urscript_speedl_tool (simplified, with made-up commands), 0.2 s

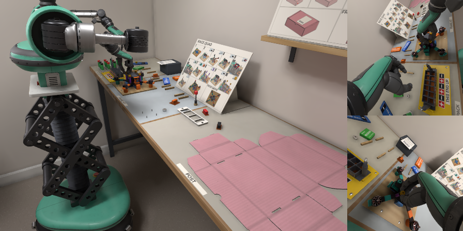R -282 401 1315, 0 100 0, 82 0 58, 6, tips 14 35 124, 24 58 125, 6 54 124, -10 42 56, -22 42 51. L -361 309 1522, 1 100 0, -92 0 39, 21, tips 15 -22 125, 16 -72 125, 6 -44 75, -10 -40 66, -21 -39 60. Base. Camera 494, 0 47 88, 100 1 0

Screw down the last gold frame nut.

right: speedl(in_tool([0.002, -0.002, 0.000, -0.01, 0.00, 0.47]), a=5)
right: rq_move(255)
right: set_thumb([0.000, 0.000, 0.000])
right: set_index([0.000, 0.000, 0.000])
right: set_middle([0.000, 0.000, 0.000])
right: set_ring([0.000, 0.000, 0.000])
right: set_little([0.000, 0.000, 0.000])
left: speedl(in_tool([0.000, 0.000, 0.000, 0.00, 0.00, 0.00]), a=5)
left: rq_move(200)
left: set_thumb([0.000, 0.000, 0.000])
left: set_index([0.000, 0.000, 0.000])
left: set_middle([0.000, 0.000, 0.000])
left: set_ring([0.000, 0.000, 0.000])
left: set_little([0.000, 0.000, 0.000])
set_base([0.000, 0.000, 0.00])
